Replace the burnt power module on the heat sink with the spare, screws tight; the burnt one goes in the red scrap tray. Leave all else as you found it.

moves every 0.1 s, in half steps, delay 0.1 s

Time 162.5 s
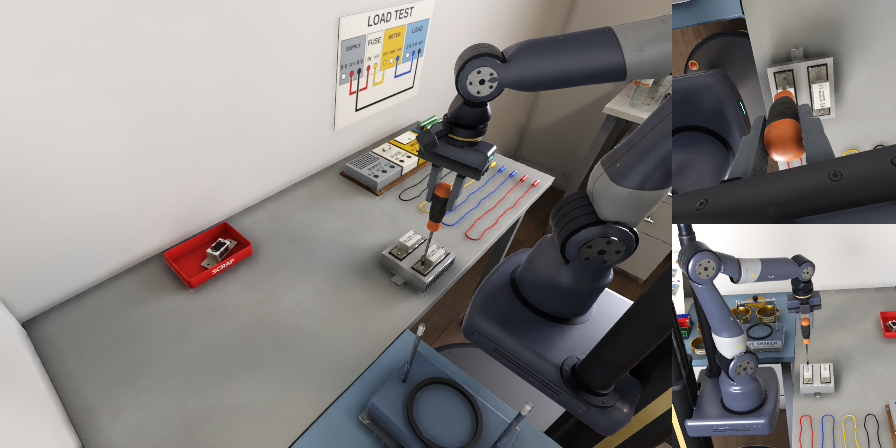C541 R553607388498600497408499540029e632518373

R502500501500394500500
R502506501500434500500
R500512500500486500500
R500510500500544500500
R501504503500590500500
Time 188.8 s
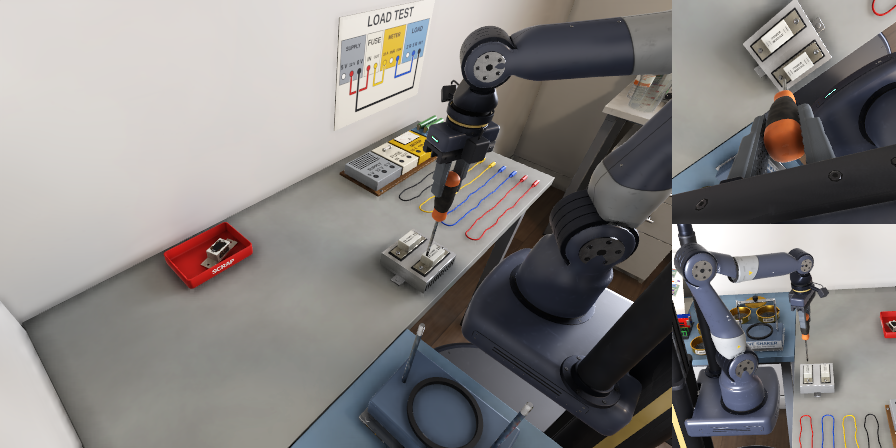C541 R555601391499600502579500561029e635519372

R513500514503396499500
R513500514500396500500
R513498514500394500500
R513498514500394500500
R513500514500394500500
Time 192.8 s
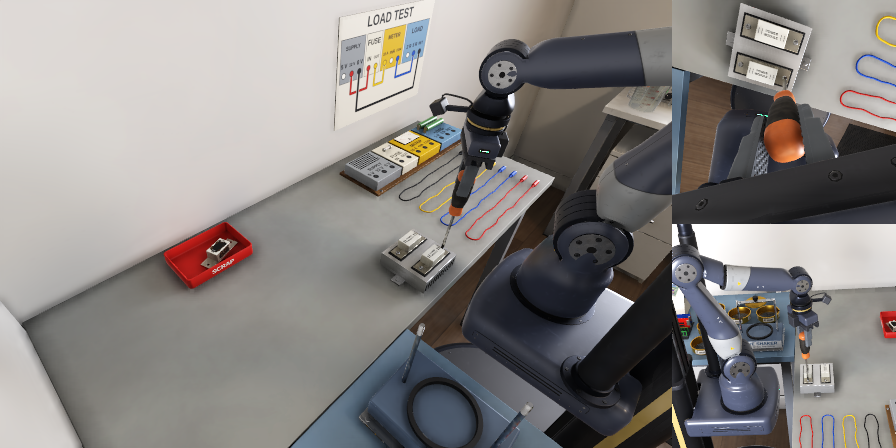C541 R567608402497600502538499593029e639520366

R501506503498618499500
R502506501500618500500
R502506501500618500500
R502506501500618500500
R502506501500618500500
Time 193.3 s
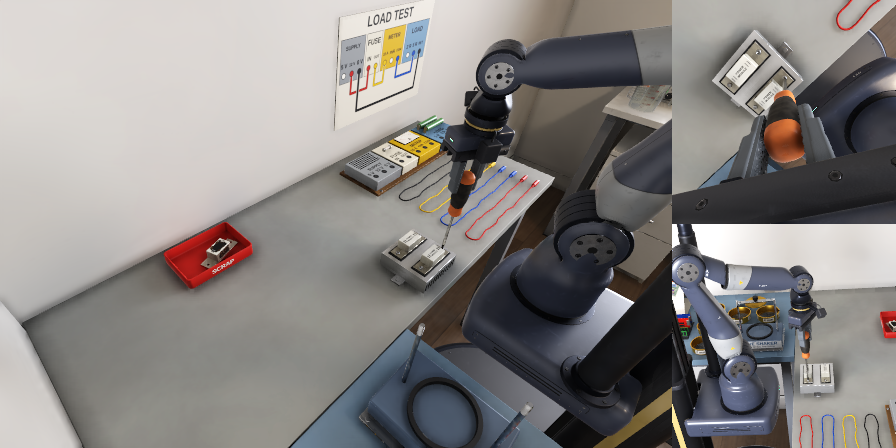C541 R567608402501600503600499509029e638520367

R502506501500618500500
R502506501499618502500
R503506499499618502500
R503506499500616500500
R503506499498616499500
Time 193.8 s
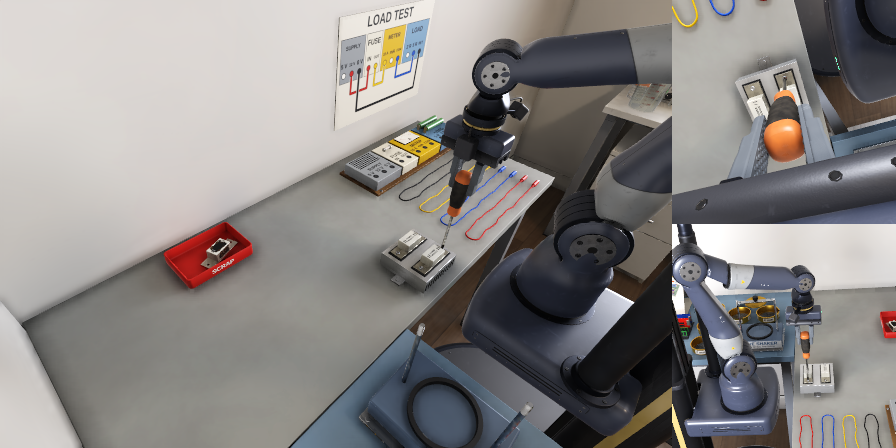C541 R567608402503600502554500416029e637520367

R502506501498618499500
R501506498500610500500
R501506498500570500500
R502506501500526500500
hold
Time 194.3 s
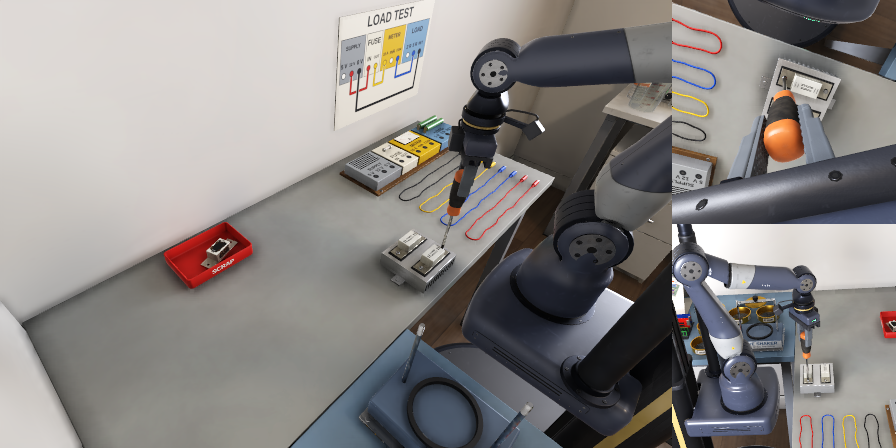C541 R567608402503600499482500402029e636519367

hold
R502498501
R502492501500492500500
R502490501500452500500
R499494502500410500500
R499498502500390500500
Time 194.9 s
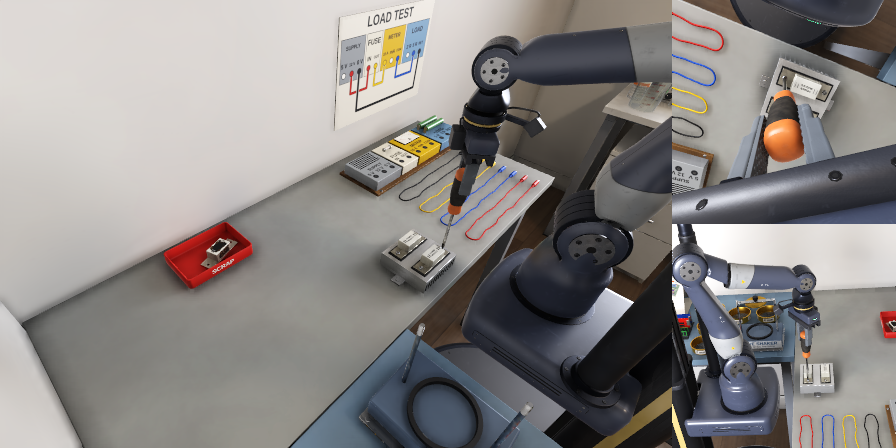C541 R567607402503600500507500400029e637520367

R499500502500388500500
R502500501500388500500
R501500503500386500500
R499500502500386500500
R500498500500386500500
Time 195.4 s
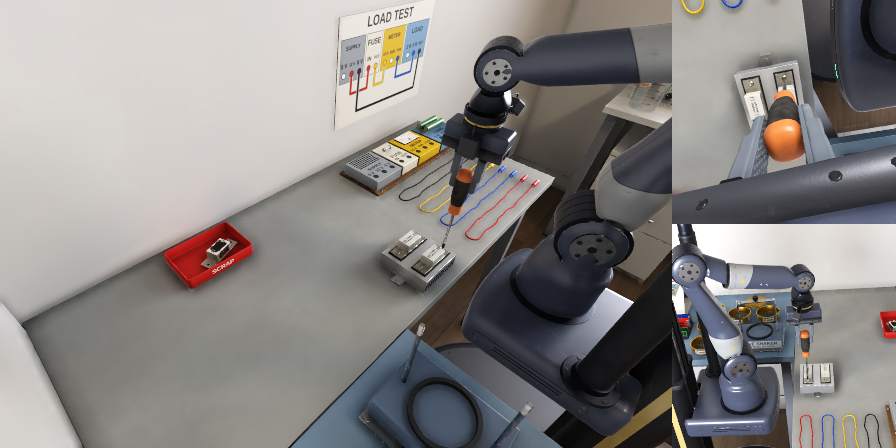C541 R567607402502600503590500457029e638520367

R500498500500386500500
R500500500500386500500
R499500502500386500500
R499500502500386500500
R500500500500384500500
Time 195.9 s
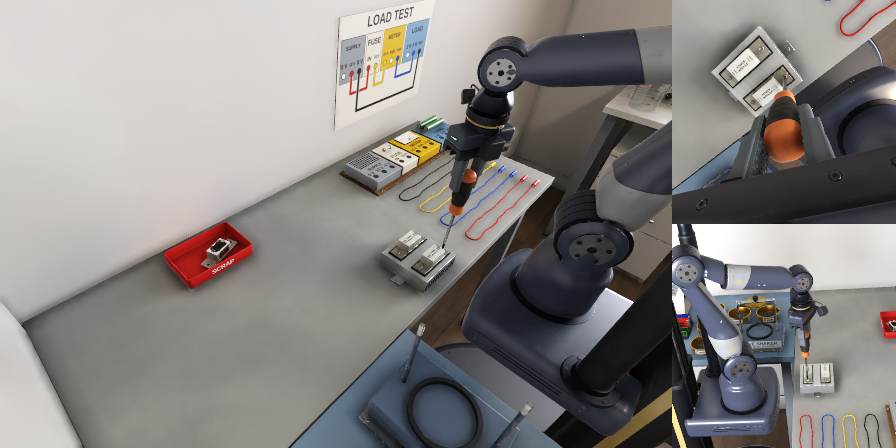C541 R567607402499600502581500558029e639520366

R500500500502386501500
R500498500502384501500
R500498500501386498500
R500500500501386498500
R500500500500386500500
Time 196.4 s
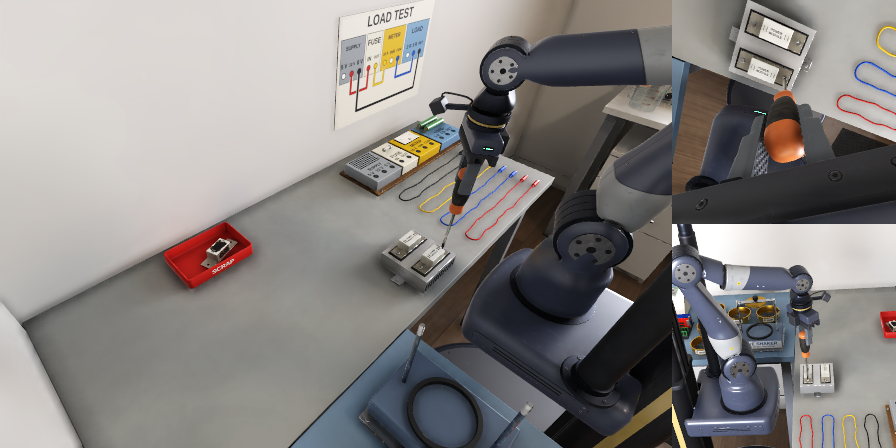C541 R567607402498600500488499599029e639520365

R502500501500384500500
R502500501500388500500
R503500499500388500500
R503500499500392500500
R500506500500432500500
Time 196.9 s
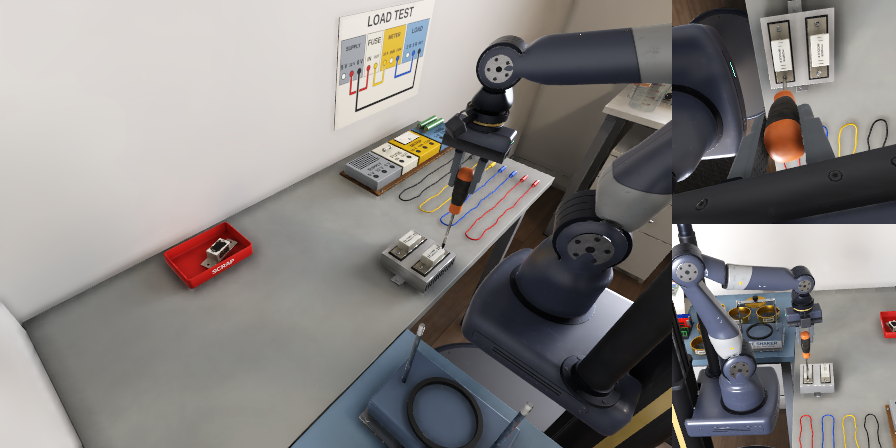C541 R567607401499600497407500537029e637520366

R499512502500484500500
R502510501500544500500
R502506501500590500500
R500506500500610500500
R499506502500616500500
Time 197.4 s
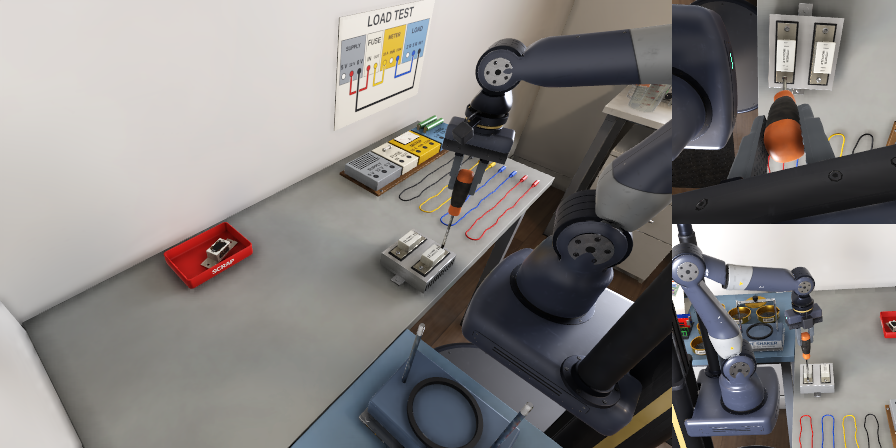C541 R567608401498600498419499559029e638520366

R501506503498616499500
R501506503497616501500
R502506501500616500500
R502506501500616500500
R501506503498616499500
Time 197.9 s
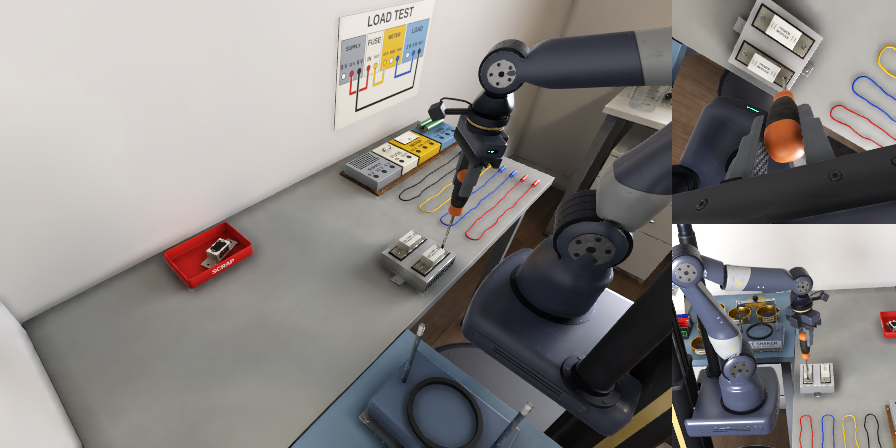C541 R567608402497600501513499599029e639520365

R501506503498616499500
R502506501500616500500
R502506501500616500500
R502506501500616500500
R502506501498616499500
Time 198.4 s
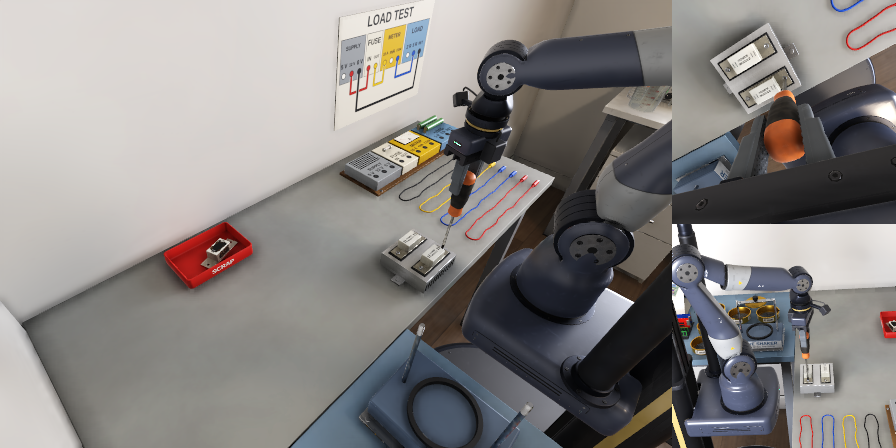C541 R567608402500600503593499537029e638520367

R502506501499616502500
R503506499499618502500
R502506501500618500500
R502506501498616499500
R502506501497614501500
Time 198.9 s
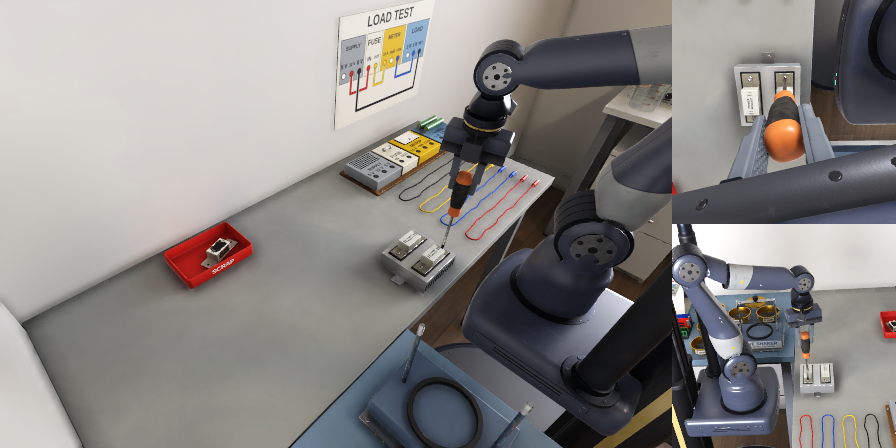C541 R567608402503600502576500435029e637520367

R503506499500614500500
R501506498500616500500
R501506498500610500500
R502506501500568500500
R502506501500526500500
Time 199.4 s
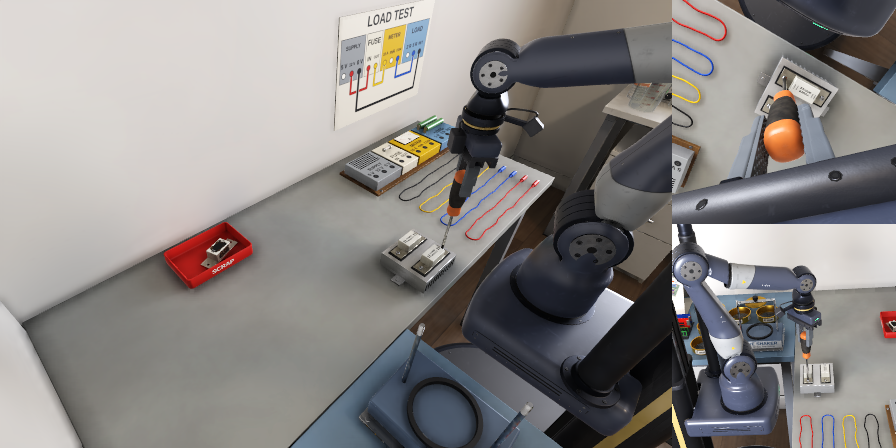C541 R567608402503600500487500401029e636519367

hold
R502506501500502500500
R502504501
R500498500
R500492500500494500500
R501490503500454500500
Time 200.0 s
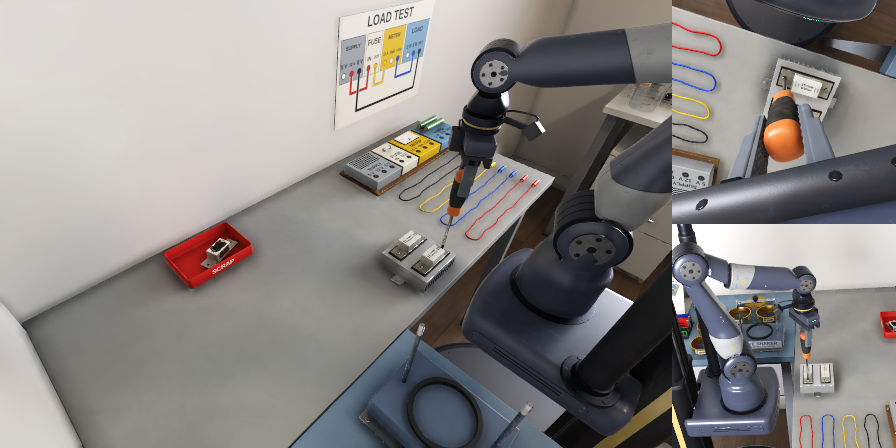C541 R567608402503600500483500402029e636520367

R501496503500410500500
R499498502500392500500
R499500502500388500500
R501500503500386500500
R501500503500388500500
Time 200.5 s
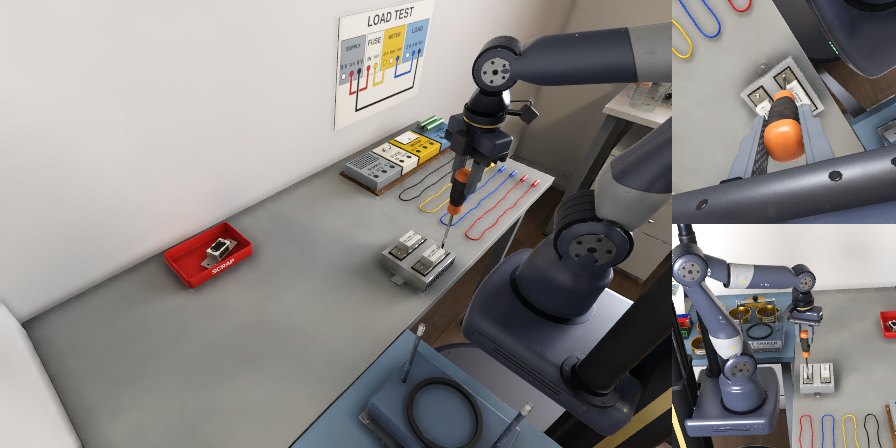C541 R567607402503600502564500424029e637520367

R500498500500388500500
R500498500500386500500
R500500500500386500500
R499500502500384500500
R499500502500388500500
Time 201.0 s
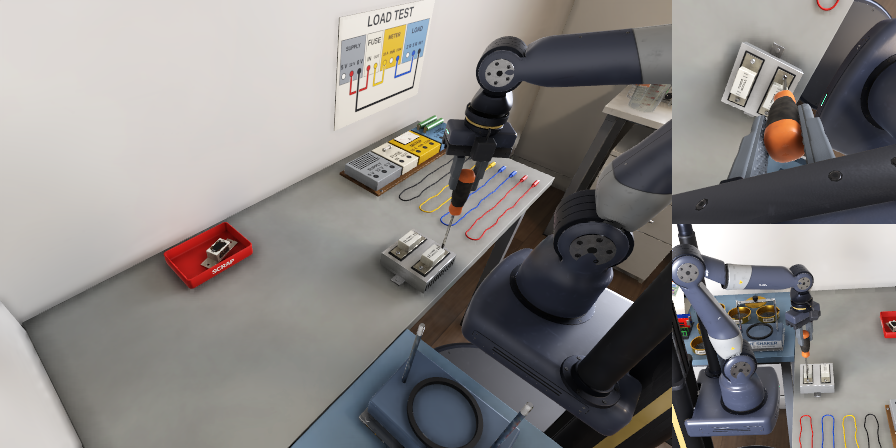C541 R567607402500600503598500520029e639520366

R500500500500386500500
R500500500502386501500
R500498500502388501500
R500498500501386498500
R500498500501384498500
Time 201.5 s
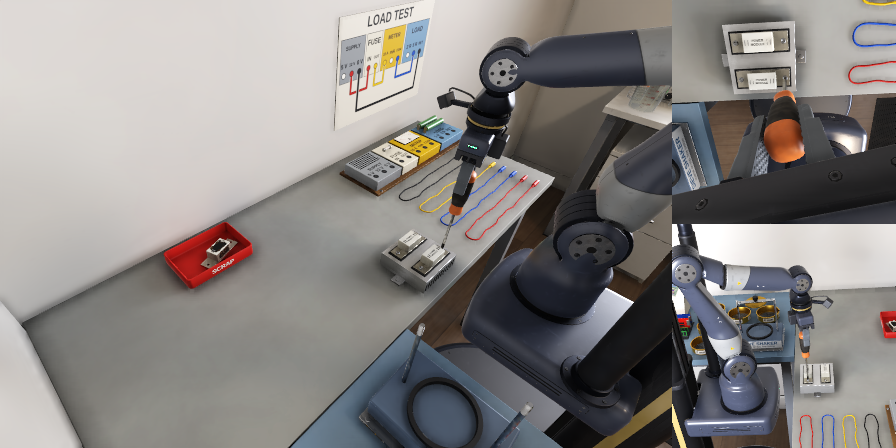C541 R567607402497600501530499595029e639520365

R500500500500386500500
R502500501500386500500
R502500501500388500500
R500500500500386500500
R500500500500386500500
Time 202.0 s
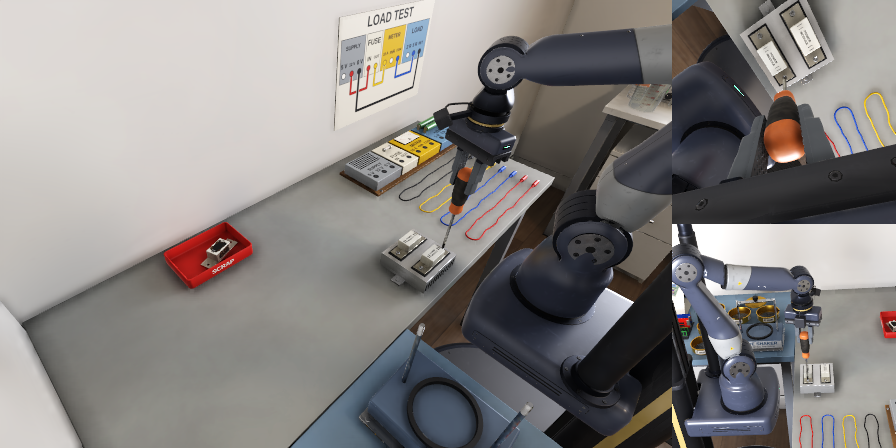C541 R567607402498600498431500572029e638520365

R502500501500394500500
R502506501502434501500
R502512501502484501500
R500510500500544500500
R500506500498590499500
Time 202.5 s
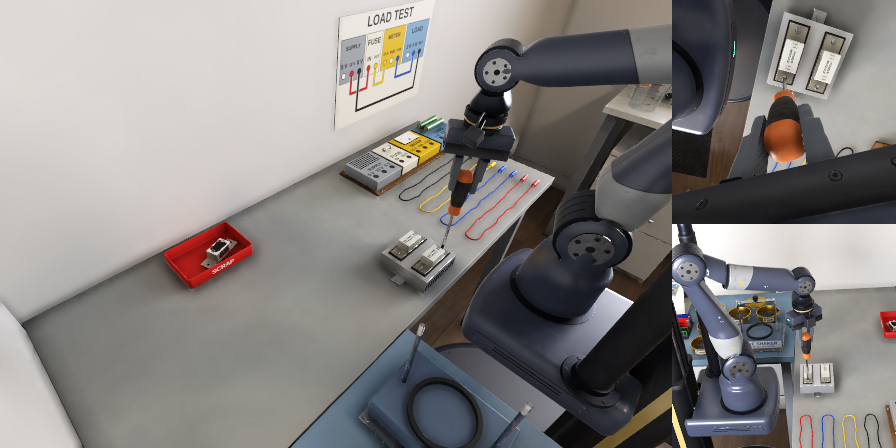C541 R567608401499600498403499525029e637520366

R500506500500610500500
R502506501499616502500
R501506503497616501500
R499506502498614499500
R499506502500614500500
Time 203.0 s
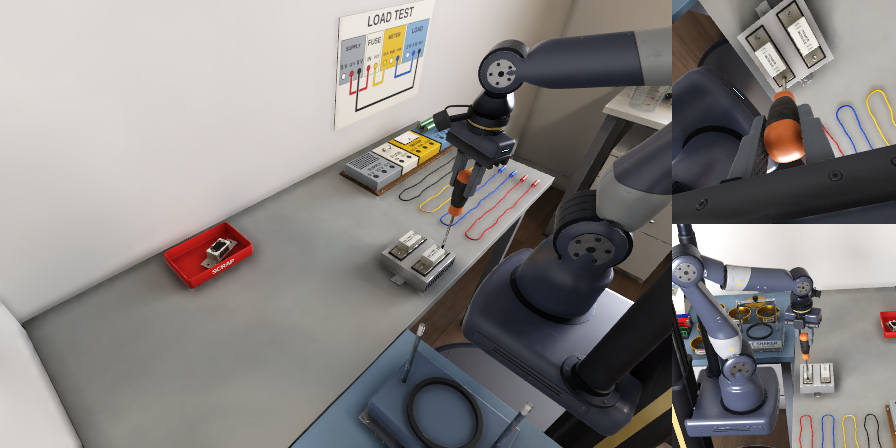C541 R567608402497600500471499596029e638520366

R502506501500616500500
R502506501499618502500
R501506503499618502500
R501506503498616499500
R501506503498616499500
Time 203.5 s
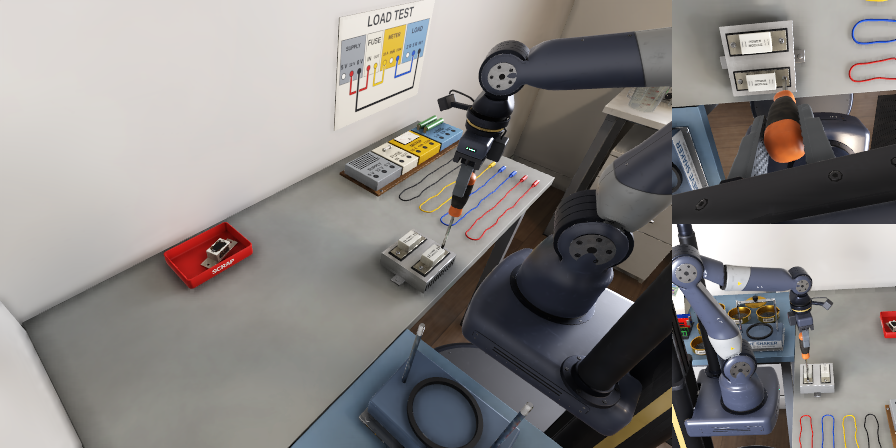C541 R567608402498600503570499572029e639520366

R502506501500616500500
R503506499500618500500
R502506501500616500500
R502506501500616500500
R502506501500618500500
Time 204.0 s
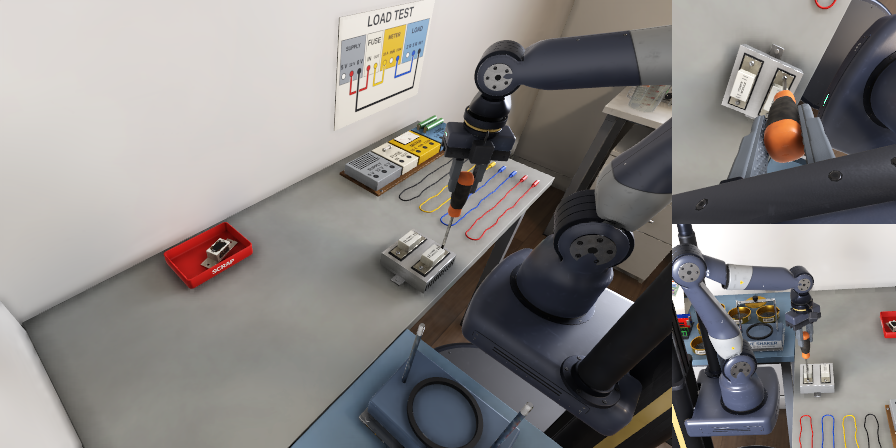C541 R567608402502600503597499474029e637520367

R502506501500618500500
R502506501500616500500
R503506499500618500500
R503506499500616500500
R502506501500608500500
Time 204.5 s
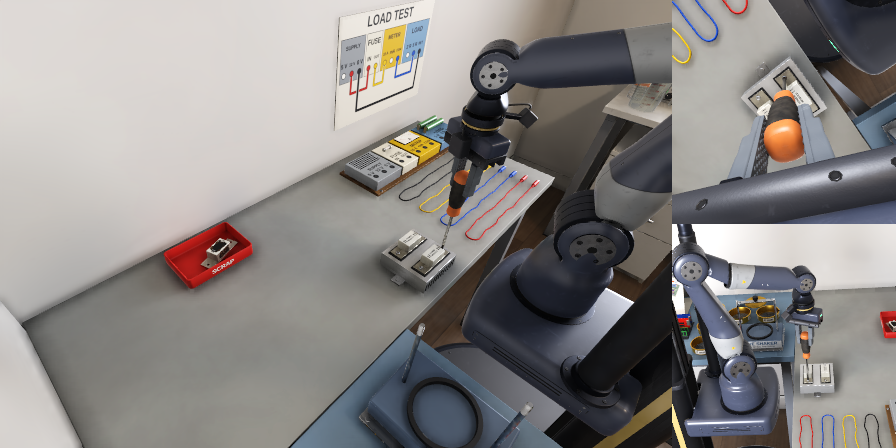C541 R567608402503600501523500403029e636519367

R502506501498570499500
hold
hold
R503506499500502500500
hold
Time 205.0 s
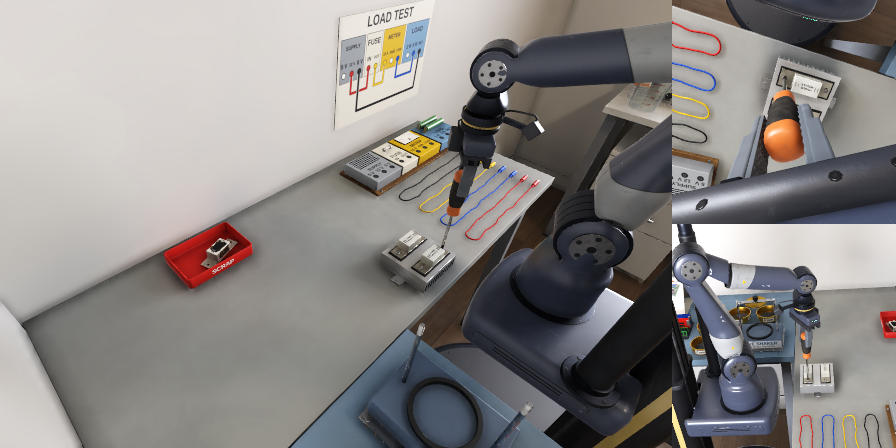C541 R567608402503600499482500402029e636519367

hold
R502498501
R502492501500492500500
R502490501500452500500
R499494502500410500500
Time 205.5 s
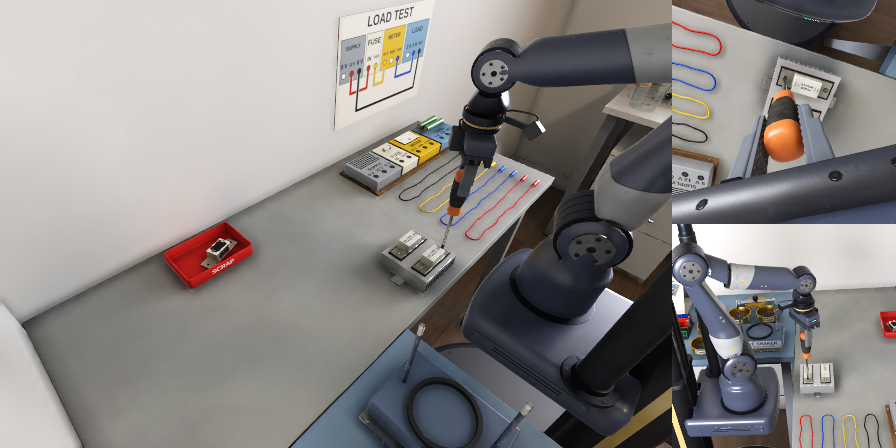C541 R568607402503600500489500401029e637520367

R499498502500392500500
R499500502500388500500
R499500502500386500500
R499500502500386500500
R502500501500388500500
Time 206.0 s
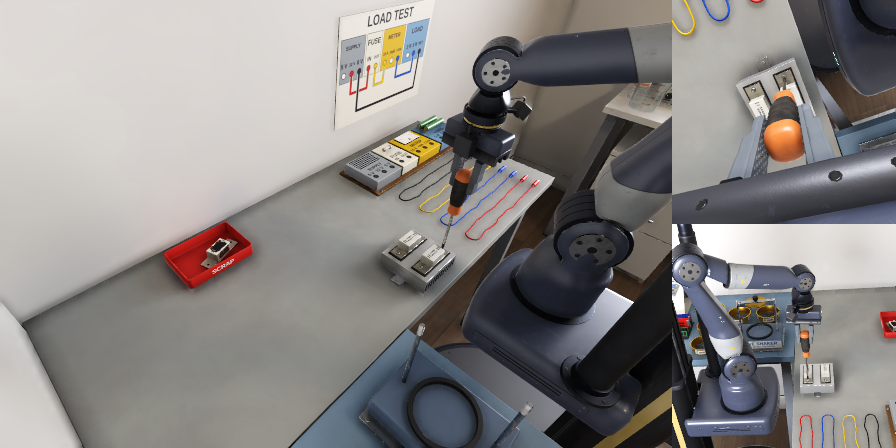C541 R567607402502600502579499439029e637520367

R502500501500386500500
R499498502500386500500
R499498502500386500500
R500500500500388500500
R500500500500386500500
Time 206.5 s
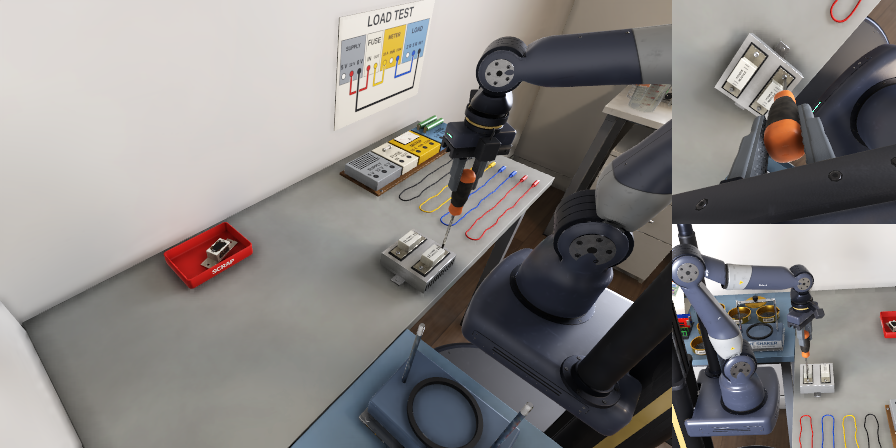C541 R567607402500600503592499540029e639520366

R500500500502386501500
R500500500502386501500
R500498500500386500500
R500498500501388498500
R500500500501386498500
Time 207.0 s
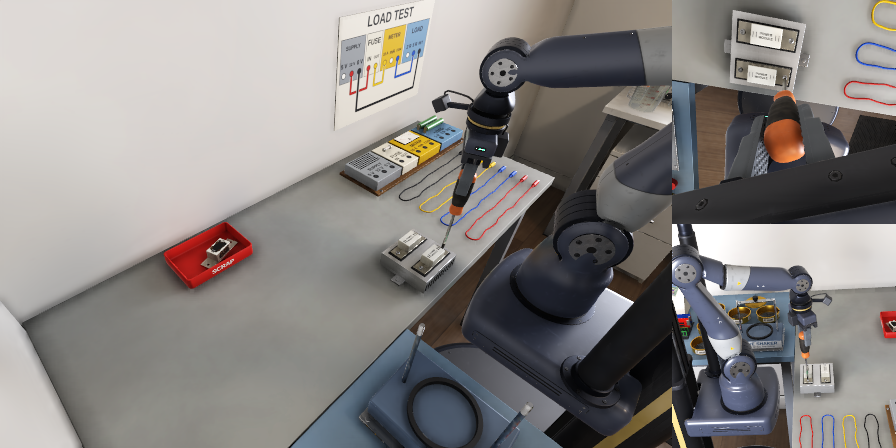C541 R567607402497600501509500600029e639520365

R500500500500386500500
R502500501500386500500
R502500501500386500500
R500498500500386500500
R500500500500394500500
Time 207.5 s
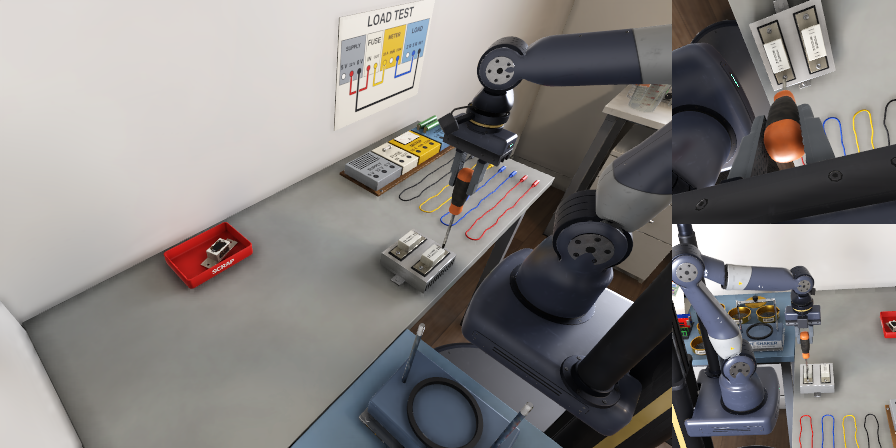C541 R567607401498600498417500556029e638520366

R502506501500432500500
R502512501500484500500
R502510501500544500500
R500506500500590500500
R500506500500610500500
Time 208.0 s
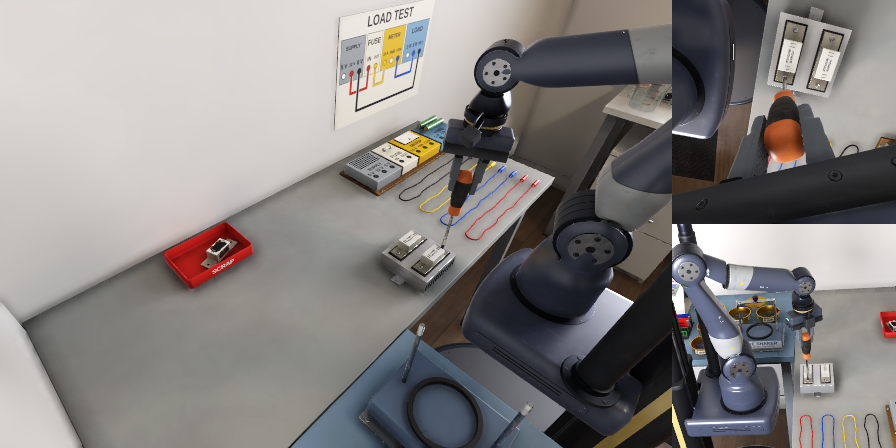C541 R567608401498600498409499541029e637520366

R501506503500616500500
R501506503499616502500
R501506503500616500500
R499506502500616500500
R501506503498616499500
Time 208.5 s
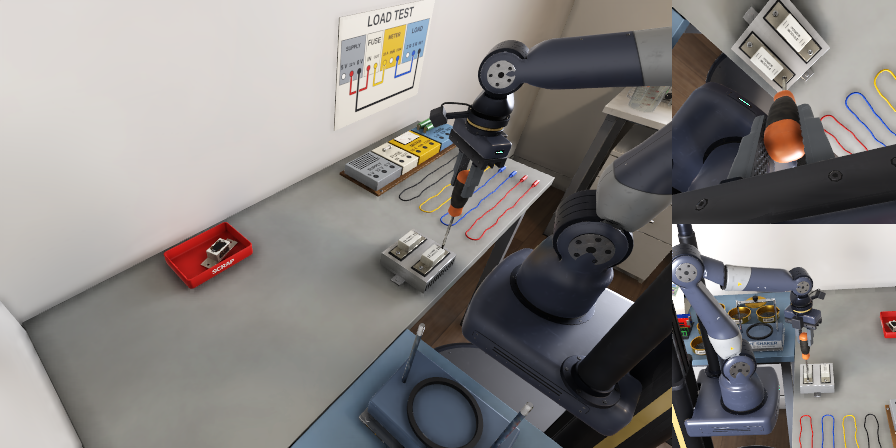C541 R567608402497600501491499600029e639520366

R501506503500616500500
R502506501500618500500
R502506501500616500500
R502506501497616501500
R504506502497616501500
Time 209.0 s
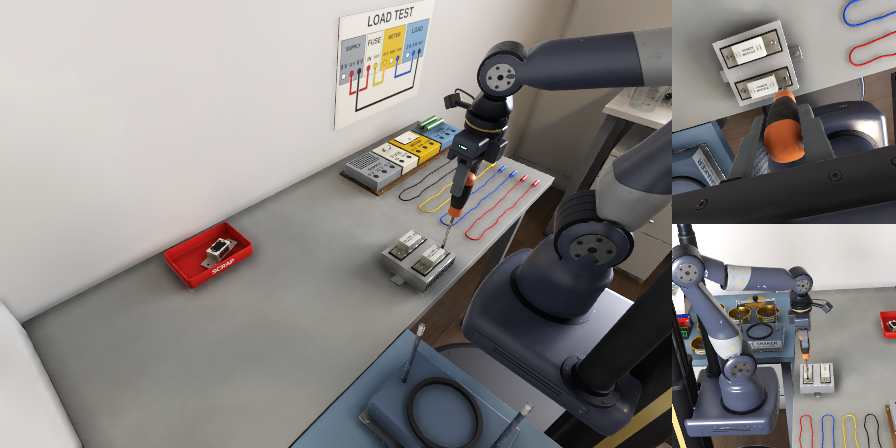C541 R567608402499600503583499555029e638520366

R502506501498616499500
R502506501498614499500
R503506499500616500500
R503506499500616500500
R502506501498618499500
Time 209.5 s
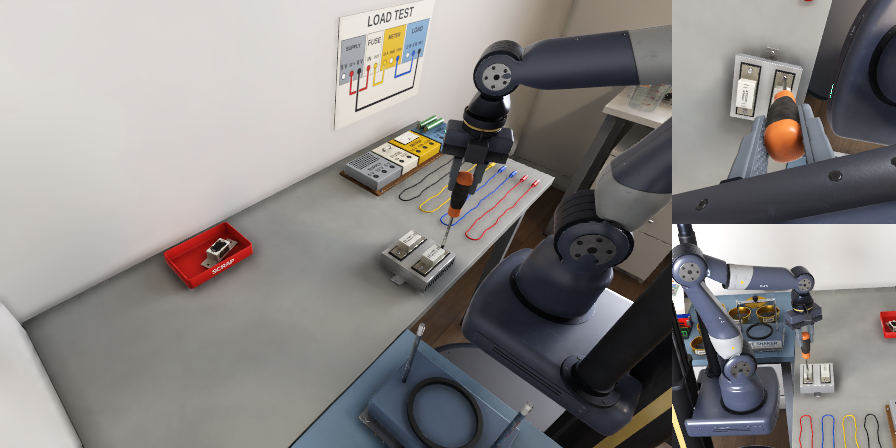C541 R567608402502600503588500453029e637520367

R502506501498614499500
R503506499500616500500
R503506499500616500500
R501506498500606500500
R500506500498568499500
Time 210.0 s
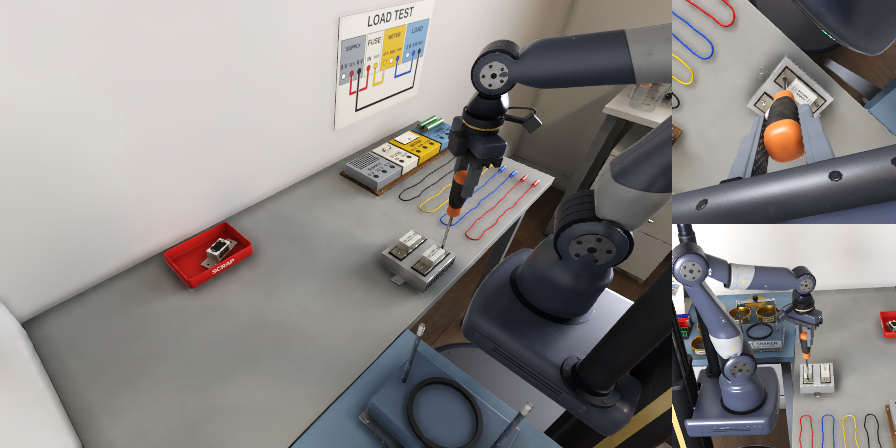C541 R567609402503600500503500400029e636519367

R502506501500528500500
hold
hold
R500498500
R500492500500492500500
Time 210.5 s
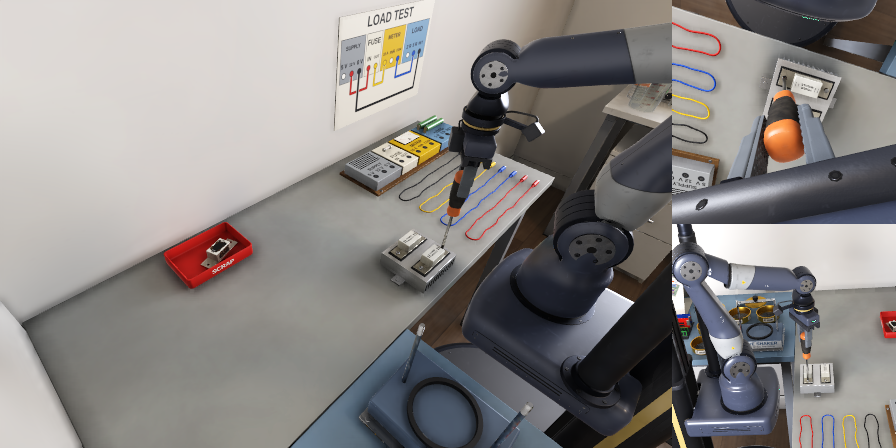C541 R567609402503600499482500402029e636519367

R502490501500452500500
R501494503500410500500
R499498502500392500500
R499500502500388500500
R501500503500386500500
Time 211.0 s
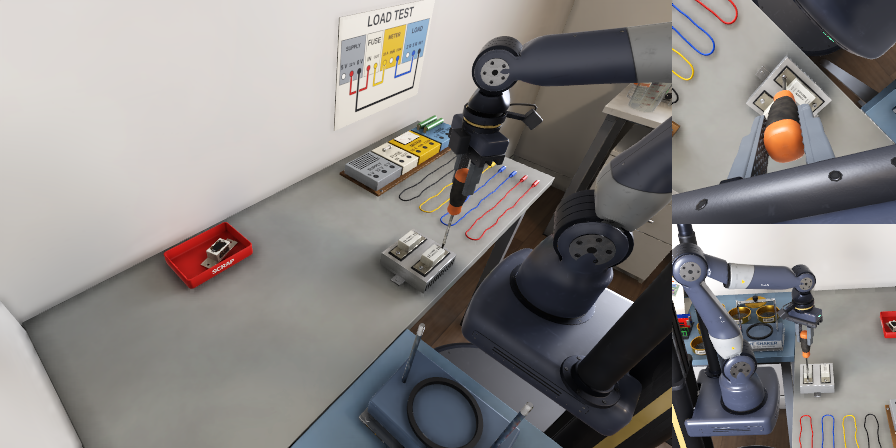C541 R567607402503600501547500412029e637520367

R501500503500388500500
R499500502500388500500
R500500500500386500500
R500498500500386500500
R500498500500386500500
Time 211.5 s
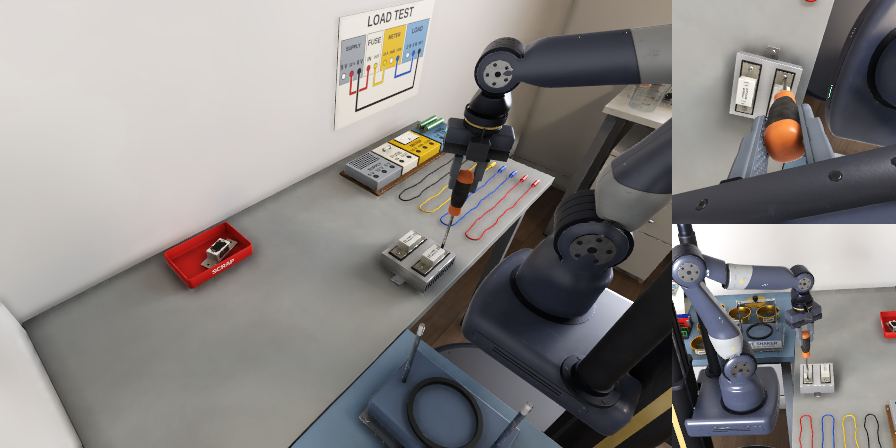C541 R567607402501600503600499498029e639520366

R499500502500386500500
R499500502500386500500
R500500500502388501500
R500500500502386501500
R500498500501384498500
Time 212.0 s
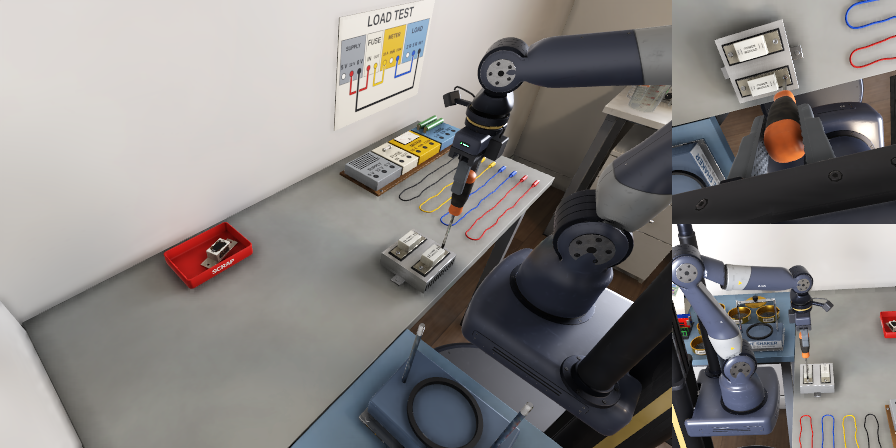C541 R567607402497600502550500587029e639520365

R500498500501386498500
R500500500500388500500
R502500501500388500500
R502500501500386500500
R502500501500386500500
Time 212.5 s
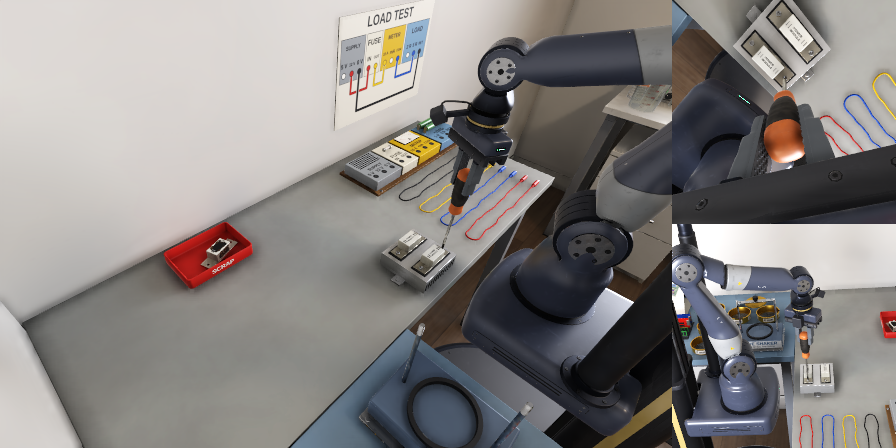C541 R567607402498600499448500585029e638520365

R500498500502386501500
R500500500502394501500
R503506499500434500500
R502512501500482500500
R500510500500544500500
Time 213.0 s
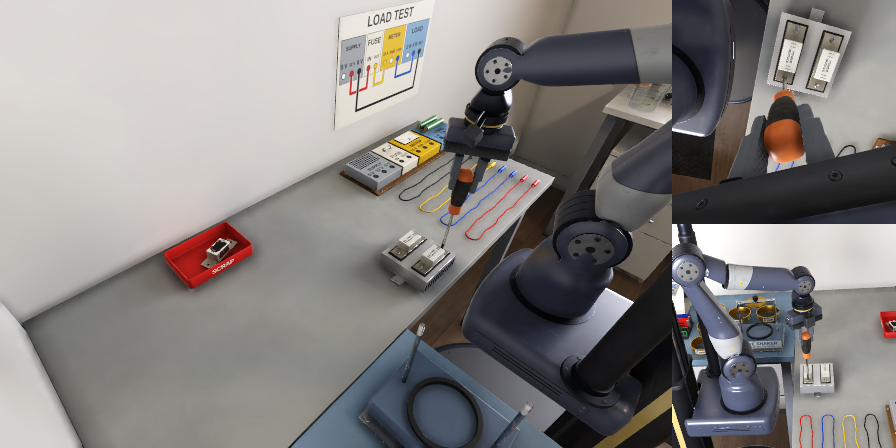C541 R567608401499600498402499519029e637520366

R499506502500590500500
R499506502500612500500
R501506503500616500500
R501506503500616500500
R501506503500618500500
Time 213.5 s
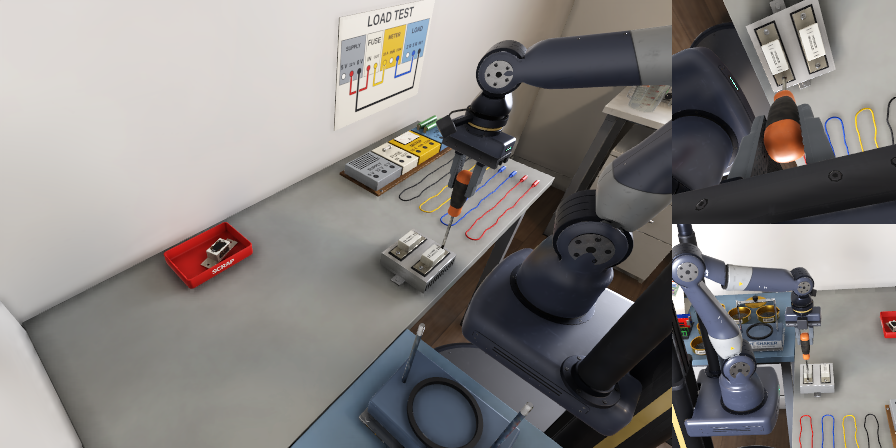C541 R567609402497600500451499587029e638520366

R502506501500616500500
R502506501500614500500
R501506503499616502500
R501506503497616501500
R502506501498616499500
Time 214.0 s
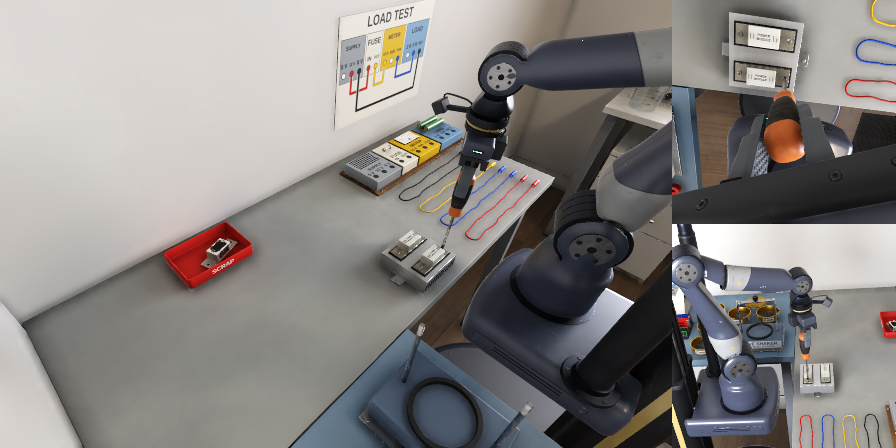C541 R567609402498600502553499585029e639520366

R502506501500616500500
R502506501500616500500
R502506501498616499500
R502506501498616499500
R502506501499618502500
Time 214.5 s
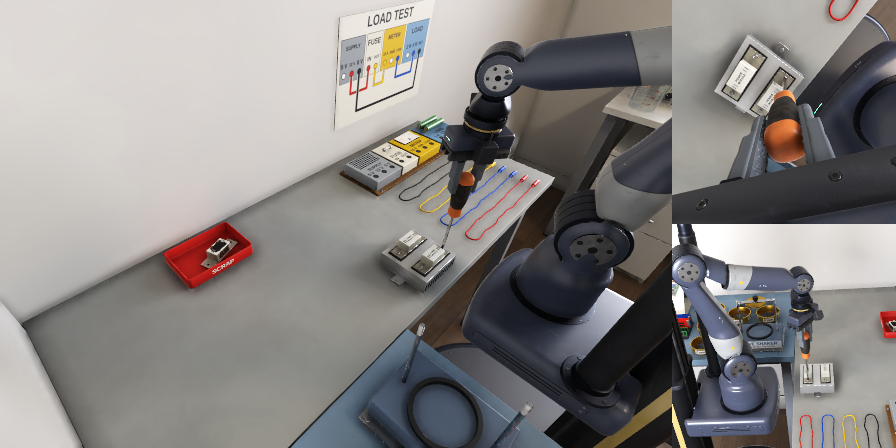C541 R567609402501600503600499495029e637520367

R503506499500618500500
R503506499500616500500
R502506501497614501500
R502506501497616501500
R501506498500616500500
